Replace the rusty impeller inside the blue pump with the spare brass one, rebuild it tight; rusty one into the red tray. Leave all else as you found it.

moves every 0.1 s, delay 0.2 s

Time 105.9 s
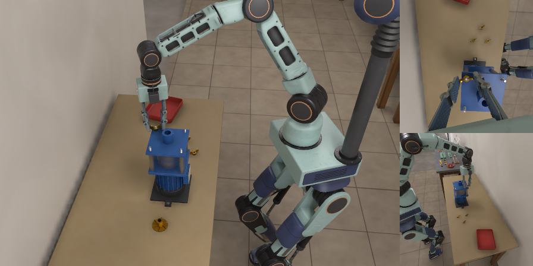C541 R456732527499600500591501542040e537634551

R500501499500446499500e495511518
R500501499500446499500
R500501499500446498500
R500501499500445498500e493513517
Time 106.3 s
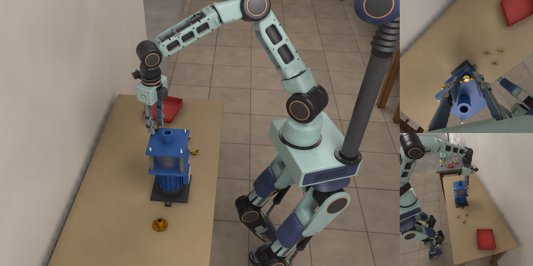C541 R456731527499600500541501591040e536636556

R500501499500445499500
R500501499500446500500
R500502499500445499500e494515517
R500502499500445499500
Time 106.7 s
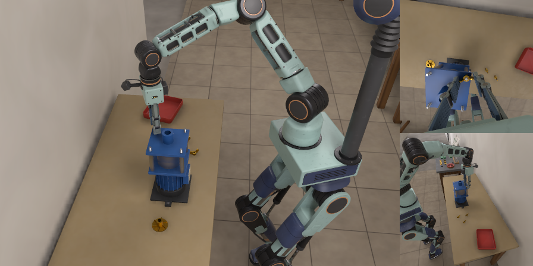C541 R456731527500600500462500592040e534641563

R500502499499446499500e494517516
R500502499499446499500
R500502498499446499500e493519515
R500502498499445498500
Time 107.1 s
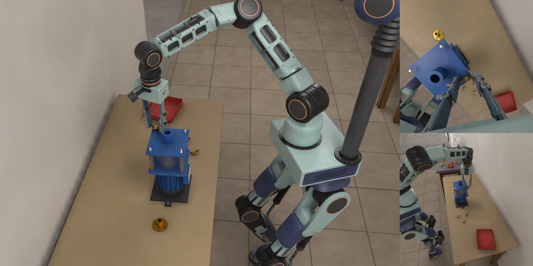C541 R456731527499600501403499525040e532649571

R500502498499445498500
R500501498499446498500e492520512
R500501498500446498500
R500501498500445498500e491519509
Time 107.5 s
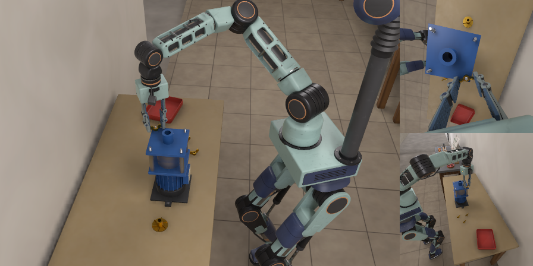C541 R456731527499600500411499454040e530654575

R500501498500446499500
R500501498500445499500e492519507
R499501498500447499500
R499501498500453499500
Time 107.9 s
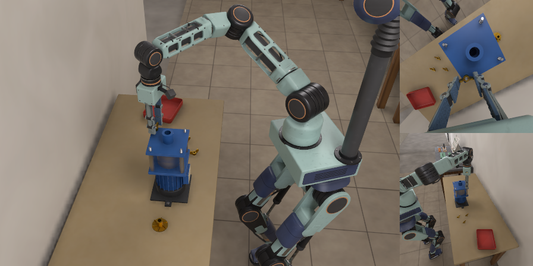C541 R456731528499600500482500402040e527664581

R499501498500464499513
R499501498500479499500
R500501498500492500500
hold
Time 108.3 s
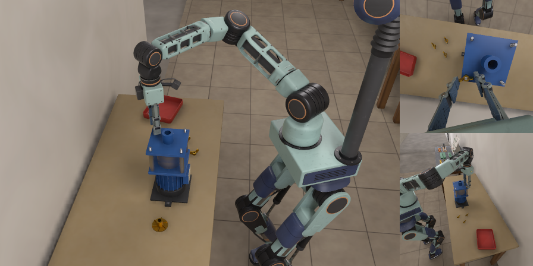C541 R456731527500600500534500406048e525668582

R500500500500503500500e499503501
R500500500500518500500e501499500
R500500500500534500500
R501500501500545500500
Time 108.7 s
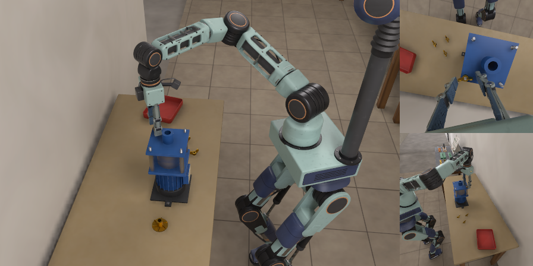C541 R456732527500600500526500404053e525668582

R500500501500552501500e506485495
R500500500500555501500
R500500500500555500500e505484492
R500500500500554500500
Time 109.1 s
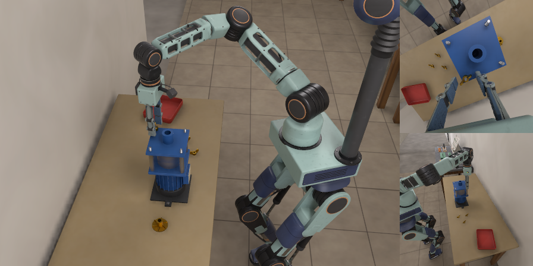C541 R456732527500600500454500411053e527662579

R500500501501554500500e506484491
R500499500501555501500
R500500500500554501500e506484489
R500500500500555501500
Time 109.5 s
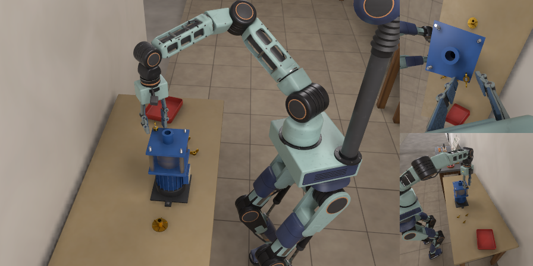C541 R456732527500600500407500463053e529656576

R500500500500555500500e505485487
R500499500500555500500
R500500501500554501500e505485487
R500499500501555501500
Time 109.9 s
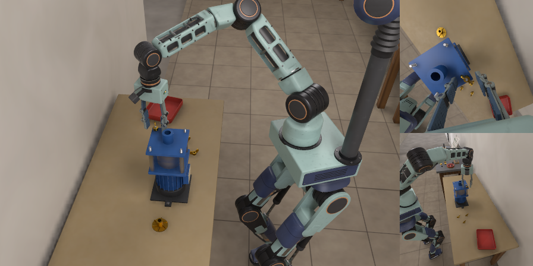C541 R456732527500600500415500553053e532647569

R501500500500554500500
R500500500500554500500e504489485
R500500501500554500500
R500499500500555501500e504489485
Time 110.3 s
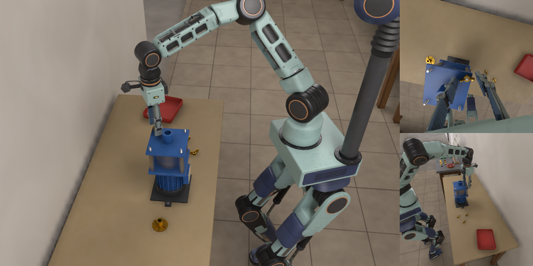C541 R456732527500600500471500596053e534642564

R500499500501555501500
R500500500501554500500
R500500500500554500500e503492485
R500499500500554501500
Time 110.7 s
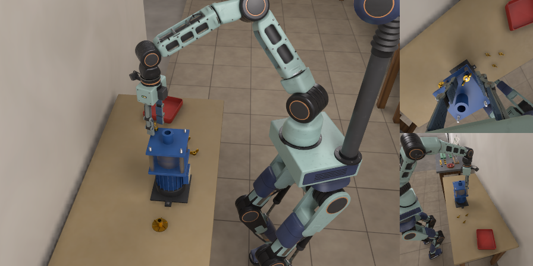C541 R456732527500600500551500586053e536637557

R501500501500554501500
R500500499500554501500e502495487
R500500500501554500500
R500500500500555500500
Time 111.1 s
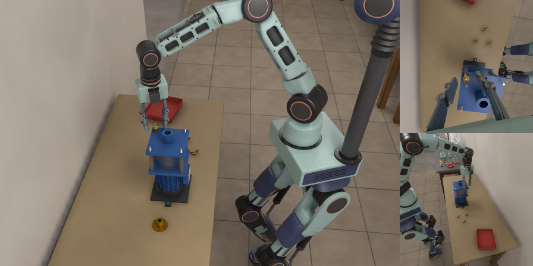C541 R456732527500600500599500512053e537633549

R500499500500554501500
R500499500500555500500e501496489
R500500500500554500500
R500500500501547500500
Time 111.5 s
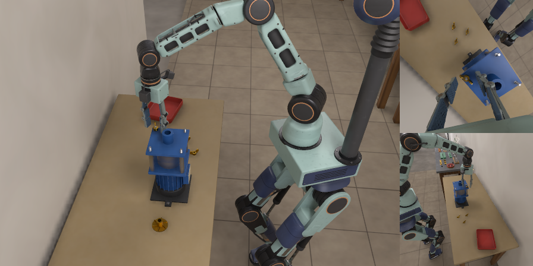C541 R456731527500600500576500435053e538631543

R500500500501536500500
R500500500500521500500
hold
hold
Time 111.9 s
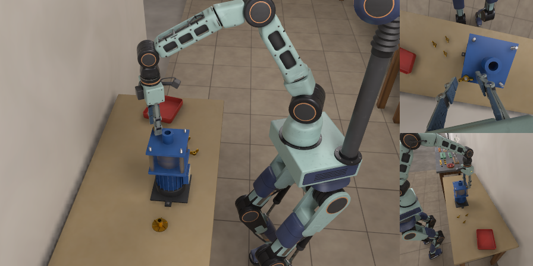C541 R456732527500600500531500405053e538630539

R500500500500499500476
hold
hold
hold
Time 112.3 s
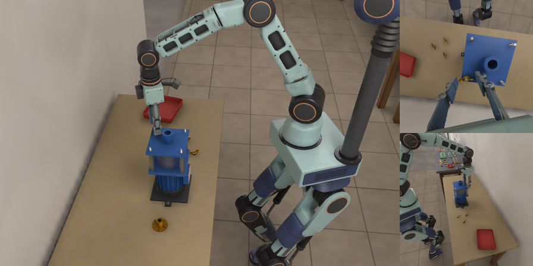C541 R456732527500600500531500405046e538630539

hold
hold
hold
hold
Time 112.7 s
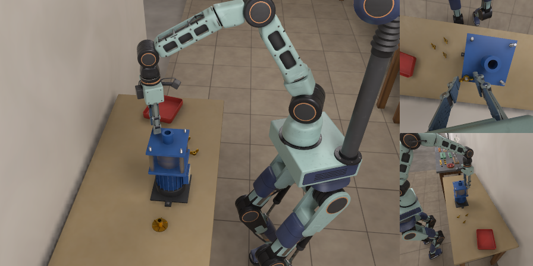C541 R456732527500600500531500405040e538630539

R500500500500483500500
R500500500500465500500
R500500500500454500500
R500500500500448500500e499503512
R500500500500447500500
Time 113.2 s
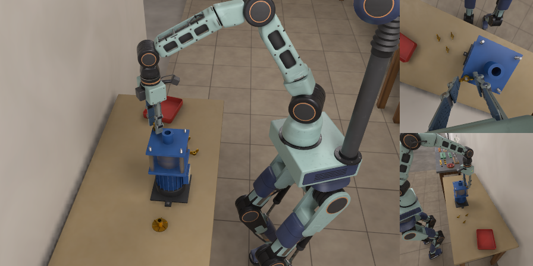C541 R456732527500600500561500421040e538631540

R500500500500446500500
R500500500499446499500e498505514
R500500500499446499500
R500501499500445499500e497507516
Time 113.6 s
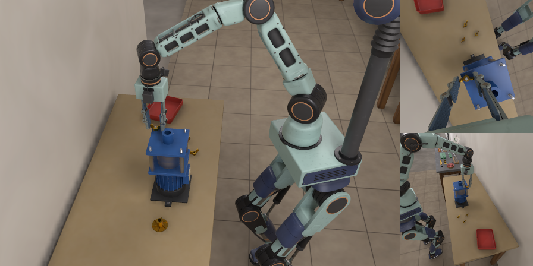C541 R456731527500600500600500500040e538632546

R500501499500446499500
R500501499499446499500
R500501499500446499500e496509516
R500501499500446499500
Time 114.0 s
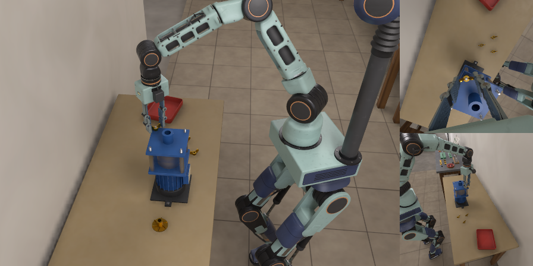C541 R456731527499600500575501567040e537634551

R500501499500446499500
R500501499500445499500e494512517
R500501499500445499500
R500501499500446499500
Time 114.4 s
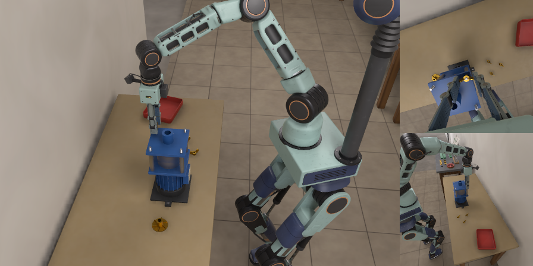C541 R456731527499600500502500600040e536638558

R500501499500445499500e494514517
R500501499500445499500
R500501499499446499500e494516517
R500501499499445499500
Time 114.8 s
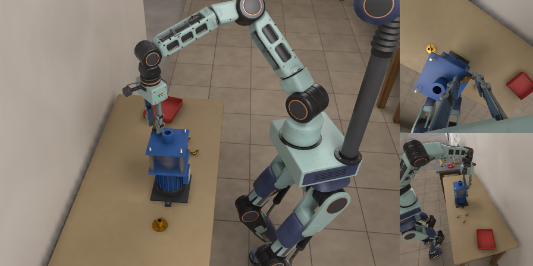C541 R456731527500600501421500562040e533644567

R500501499499446499500e493518515
R500501498499446499500
R500501498499445498500
R500501498500445498500e491520512
